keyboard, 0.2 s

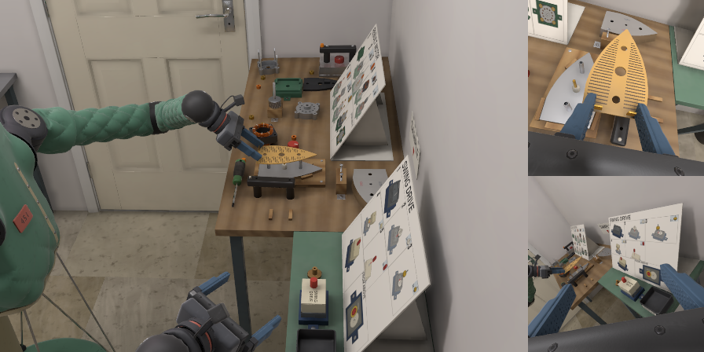R -70 833 758, 58 22 78, 73 27 -63, 110. L -69 1008 1476, 74 67 -7, -9 0 -100, 51. Base. Camera 1151, -3 60 80, 100 5 0

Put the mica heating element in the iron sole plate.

L> d4 f7 w44 x10
